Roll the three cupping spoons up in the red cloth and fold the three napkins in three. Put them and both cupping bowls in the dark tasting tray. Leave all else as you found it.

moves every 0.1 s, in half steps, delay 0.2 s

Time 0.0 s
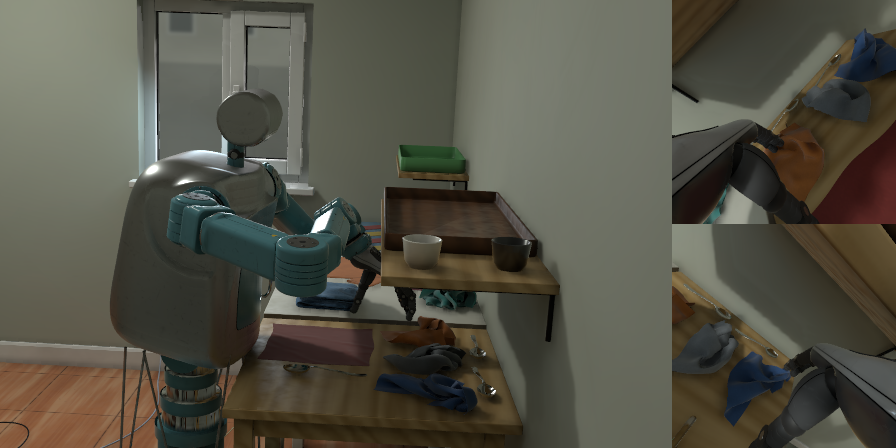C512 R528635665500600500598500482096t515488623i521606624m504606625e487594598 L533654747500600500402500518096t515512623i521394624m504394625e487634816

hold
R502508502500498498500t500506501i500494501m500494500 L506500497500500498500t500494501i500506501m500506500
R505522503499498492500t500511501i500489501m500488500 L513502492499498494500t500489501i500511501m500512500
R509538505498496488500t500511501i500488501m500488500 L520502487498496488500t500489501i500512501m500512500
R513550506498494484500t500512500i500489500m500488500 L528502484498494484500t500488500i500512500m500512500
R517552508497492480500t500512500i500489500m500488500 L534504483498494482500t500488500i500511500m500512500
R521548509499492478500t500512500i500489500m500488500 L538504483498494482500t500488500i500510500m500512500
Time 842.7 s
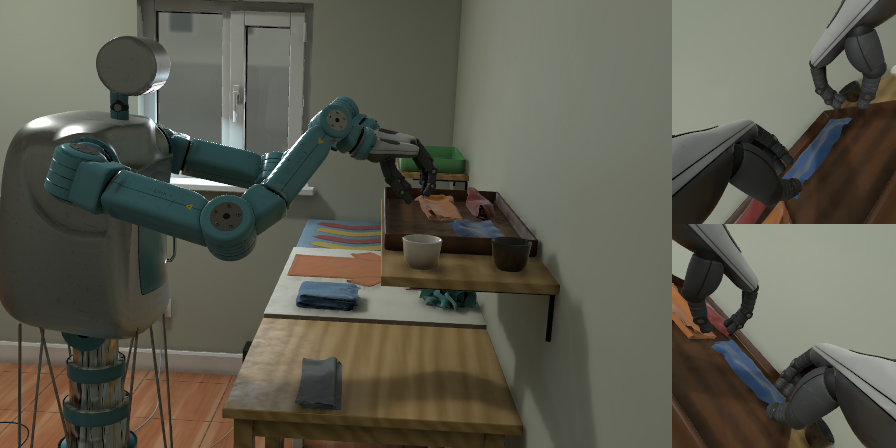C512 R541568648543590508588456517021t515529625i521565625m504565625e455580600 L544568684542590485415544529021t515471624i521435625m504435625e465578746

R418506503 L419504509500502498500
R428508504500500498500 L428506508
R440512502 L440512506
R454530502498498502500 L454530504
R462548503499498504500 L462550505501502504500
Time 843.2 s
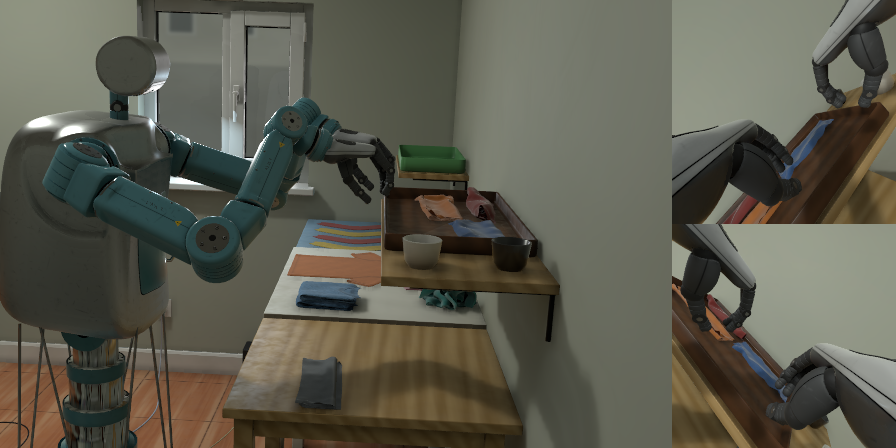C512 R519569649546588510587453518021t515529625i521565625m504565625e450588593 L522569686544588484417547530021t515471624i521435625m504435625e462586753

R468572504499500506500 L468572504501502506500e475540526
R472590504 L472588504503500506500
R477598505499500504500e457552480 L476598501503500506500
R478600503499500506500 L478600501
R480594503 L480594503501500504500
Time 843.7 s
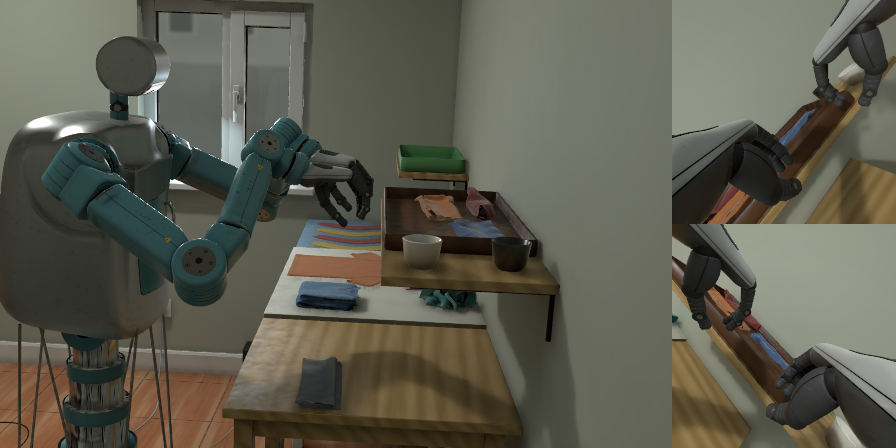C512 R509584650544590509588455518021t515529625i521565625m504565625e443598590 L512584687542590485416544531021t515471624i521435625m504435625e456595759

R480588503501500504500 L482588502501500504500
R482584504499500504500 L482584502503500504500
R482586502499500504500 L482586502503500504500
R484586502499500504500 L484584502501500504500
R486586502 L486586502501500504500e464526515
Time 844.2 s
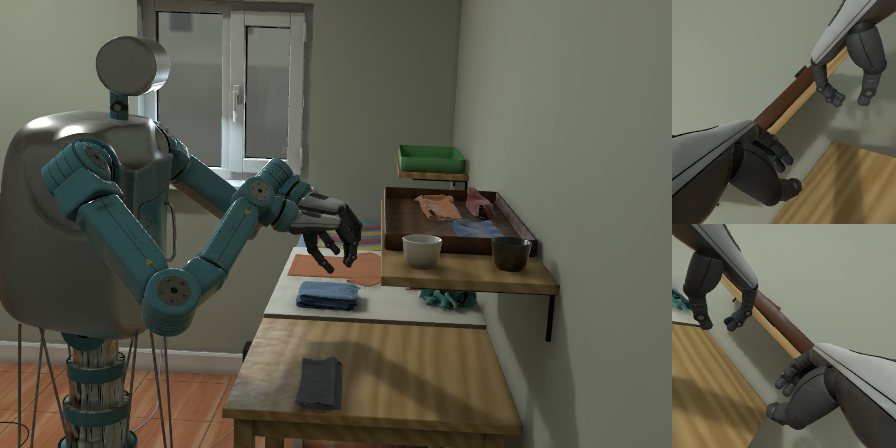C512 R504608651540591508589459519021t515529625i521565625m504565625e431610586 L506608688539591486414541532021t515471624i521435625m504435625e445608764

R490584501501500504500 L488586504503500504500
R494584501501500504500e467518494 L492586503503500504500
R496584501 L496584501
R498582500 L500582498
R500576500 L500576498
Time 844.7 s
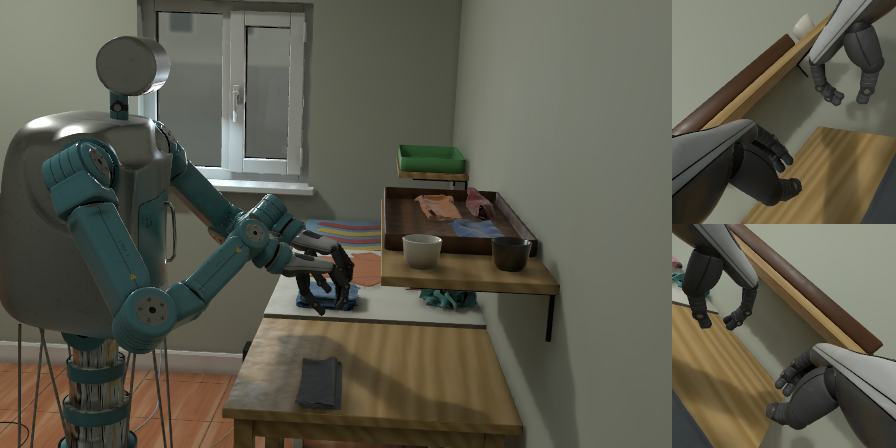C512 R500628651537592508591462519021t515529625i521565625m504565625e421618585 L503628689536592487413538532021t515471624i521435625m504435625e435616767

R502568500 L500566500
R502558500 L502556500
R502548500 L502548500
R502538500 L502540500e494506499
R502528500 L502528500
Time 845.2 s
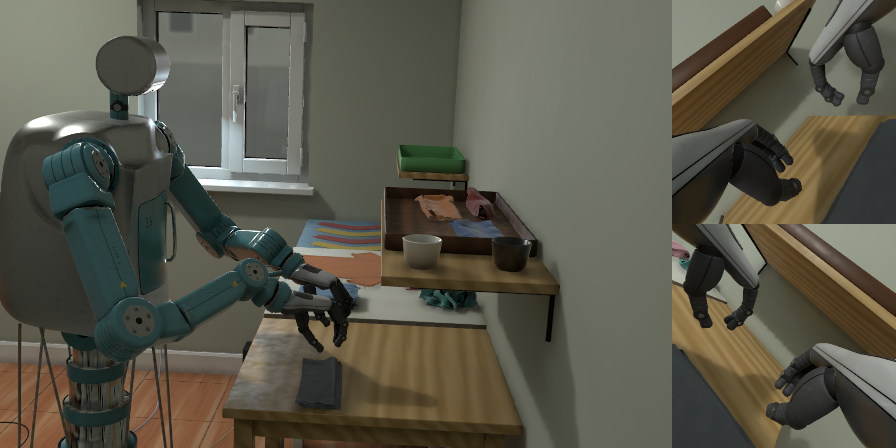C512 R500649651537593508591463519021t515529625i521565625m504565625e414622586 L503649688535593487413537532021t515471624i521435625m504435625e428621766

R502516500 L502514502
hold
R500500500
L500500500
hold
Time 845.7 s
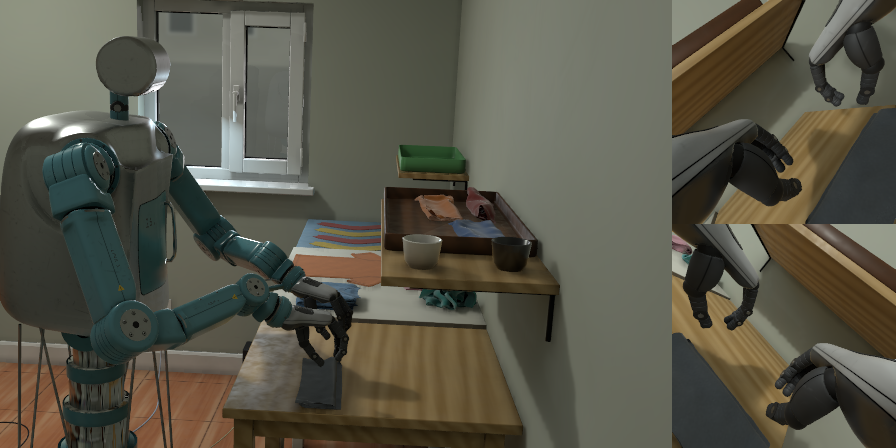C512 R501656651537593508591462519021t515529625i521565625m504565625e412624587 L503656688535593487413538532021t515471624i521435625m504435625e427622765

R502508500 L502508498
R508522501 L506522497
R510536503e505500509 L507536495
R510542503e504502512 L505544495
R510544501 L504546497
R508546501 L504546499
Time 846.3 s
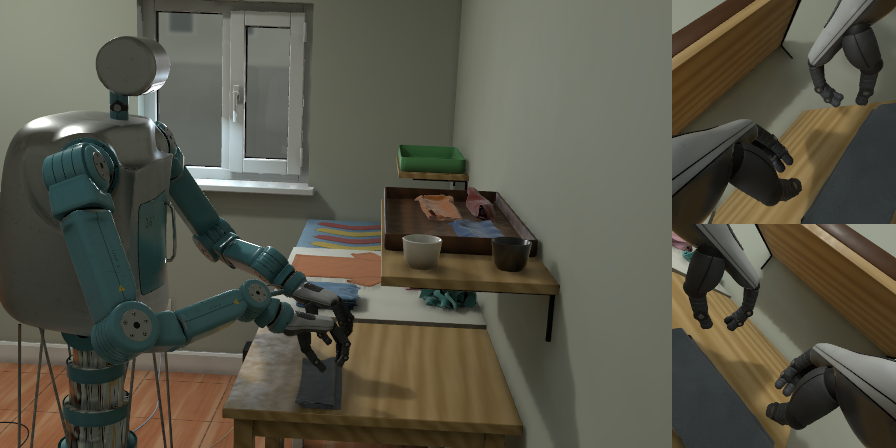C512 R502659651537593508591462519021t515529625i521565625m504565625e412624589 L504659688535593487413537532021t515471624i521435625m504435625e426623764

R506542499 L504542499
R502536500 L502536500
R500524500 L500524500
R500512500 L500510500
hold
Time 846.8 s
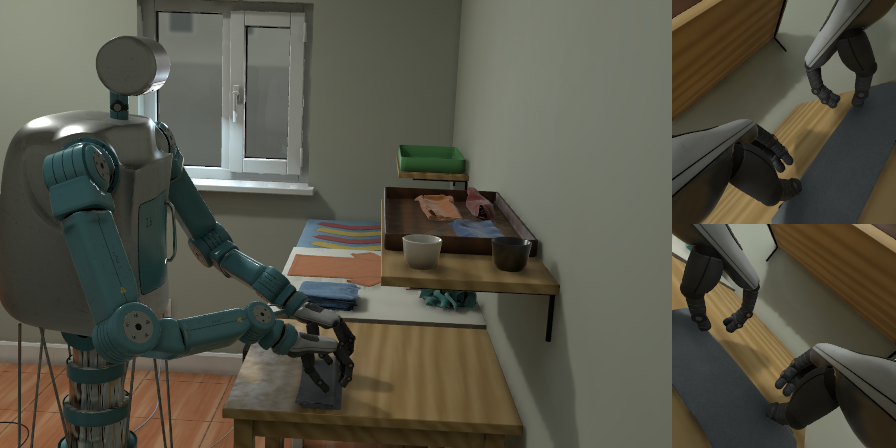C512 R504671651537593508591462519021t515529625i521565625m504565625e412626593 L505671687535593487413537532021t515471624i521435625m504435625e424625760

hold
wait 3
L502500500
hold
hold
hold
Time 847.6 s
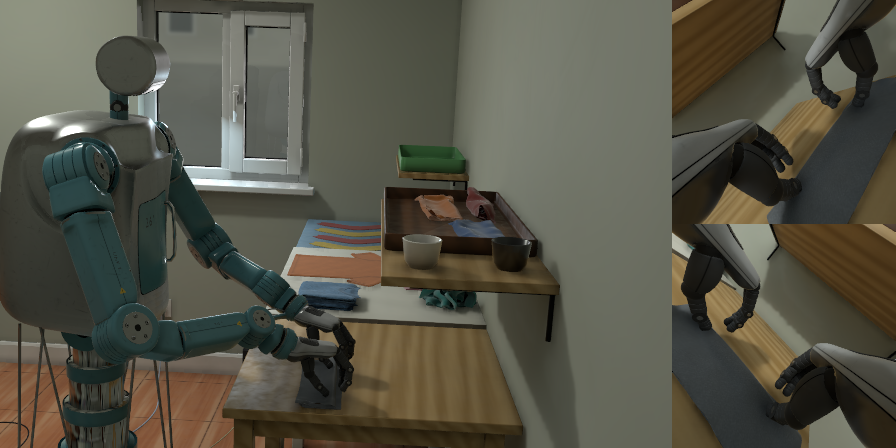C512 R504672651537593508591462519021t515529625i521565625m504565625e411626593 L506672687535593487413537532021t515471624i521435625m504435625e424626759

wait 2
R500502500 L500502500
hold
L500504500
hold
R494502501 L494502501
R484502502 L484502502
R476502501 L476504503
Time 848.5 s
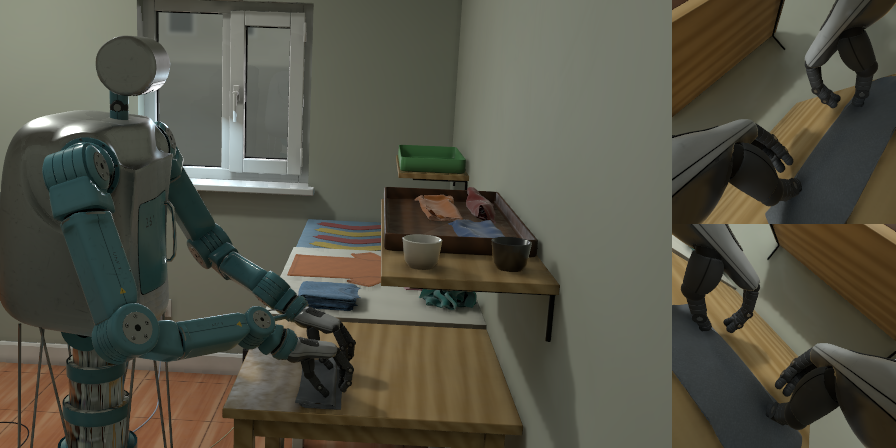C512 R504673651537593508591462519021t515529625i521565625m504565625e411627593 L506673687535593487413537532021t515471624i521435625m504435625e424626759

R472502502 L472504502
R472502502 L474502502
R472504502 L474504502t500501500
R472502502 L474504502
R472502502 L472504502t500502501
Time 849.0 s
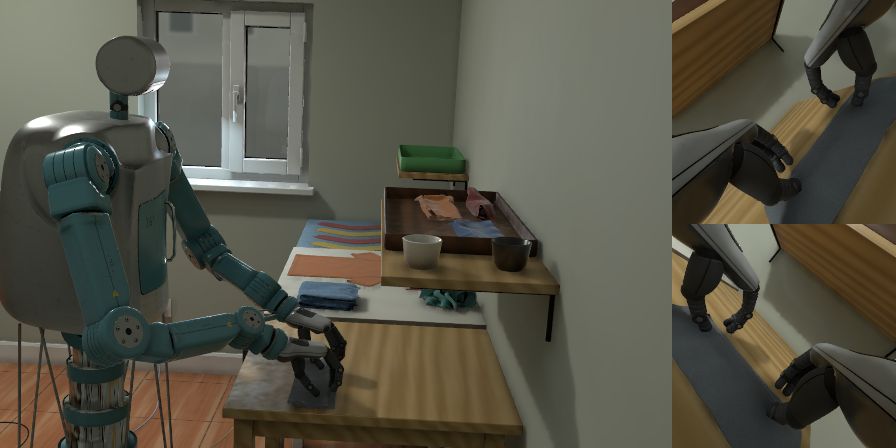C512 R499673652537593508591462519021t515529625i521565625m504565625e407628592 L501673688535593487413538532020t515470624i521435625m504435625e419627761

R472502502 L472504502
R472502502 L474504504t500504501
R474502502 L474502504
R474502502t501498500 L472504504t499506501
R472502502t501497500 L472504502
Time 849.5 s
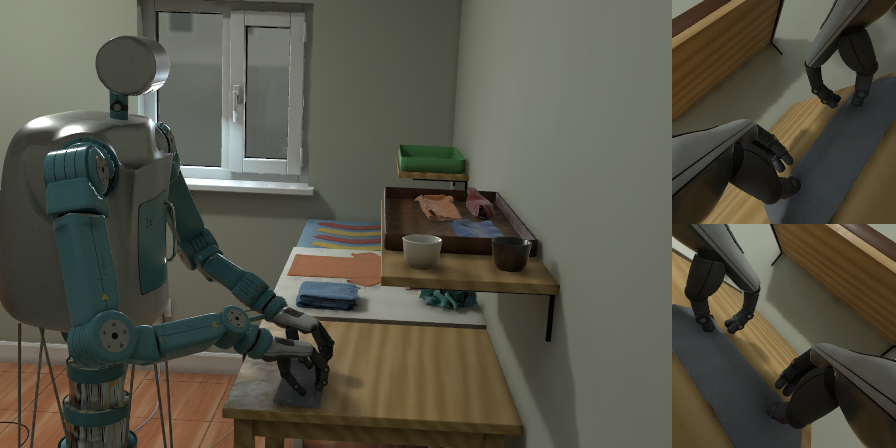C512 R492673652537593508591462519020t515530624i521565625m504565625e401629591 L494674688535593487413538532018t515468624i521435625m504435625e414628763

R472502502 L472504502t500506501
R474502502t500496500 L472504502
R474502502 L472504502t500506501
R472502502t500496501 L474504504t500506501
R472502502 L474504504t500506501
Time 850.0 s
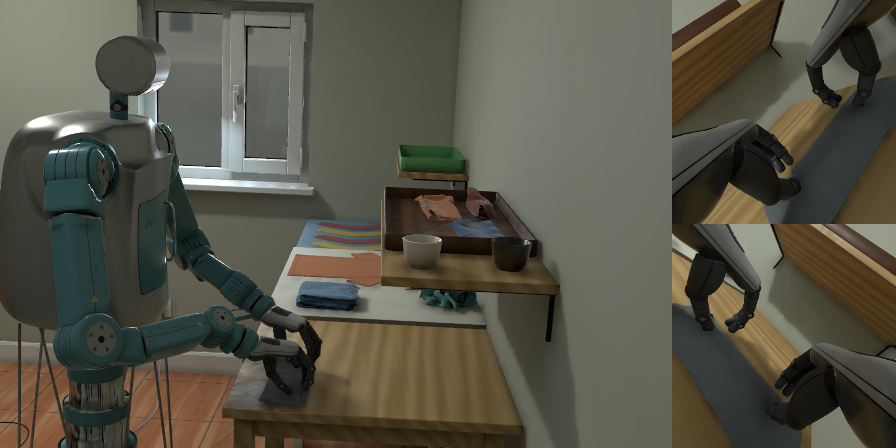C512 R484673653537593508591462519020t516530624i521565625m504565625e395630590 L486673689536593487413538532020t515470624i521435625m504435625e409629765

R474502502 L472504502
R472502502 L472504502t501506501
R472502502 L472504502
R472502502t499496501 L472504502
R474502502 L472504502
